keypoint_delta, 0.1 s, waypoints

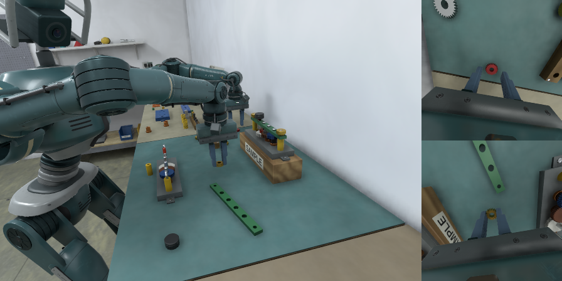R -2 322 626, 1 100 0, -98 1 -21, 21. L 93 347 1046, 0 100 0, -98 0 -22, 42. Base. Camera 384, -3 37 93, 100 8 0

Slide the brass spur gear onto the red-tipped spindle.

R414469537478501497518500505 L499500499502500502502500501 B500500500
